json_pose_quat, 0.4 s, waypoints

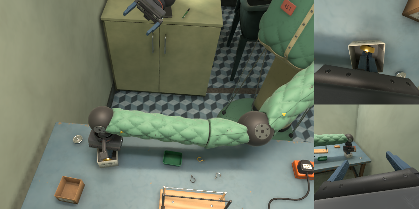R 692 -328 286, 92 40 -7, 39 -82 42, 110. L 1019 1 18, 9 6 -99, 78 -63 3, 4. Camera 1095 476 904, -32 -52 -79, -85 52 0
{"right": {"position": [0.692, -0.328, 0.286], "rotation": [0.009, 0.668, 0.299, 0.681], "gripper": 0.110}, "left": {"position": [1.019, 0.001, 0.018], "rotation": [0.007, -0.900, -0.433, -0.052], "gripper": 0.004}}

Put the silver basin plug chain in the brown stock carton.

{"right": {"position": [0.693, -0.328, 0.286], "rotation": [0.010, 0.668, 0.300, 0.682]}, "left": {"position": [1.009, 0.011, 0.165], "rotation": [-0.081, -0.896, -0.354, -0.256], "gripper": 0.000}}
